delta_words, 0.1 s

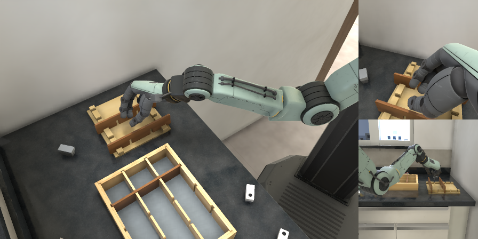R -138 721 573, -46 85 -25, -55 -5 83, 16, tips 19 39 149, 31 74 150, 8 74 150, -13 48 80. Camera 1697, 1 79 62, 100 -1 0

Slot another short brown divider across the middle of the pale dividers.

R left 13 down 6 away 43 tipaway 0 open 1t500500500i500501501m500500500r500500499
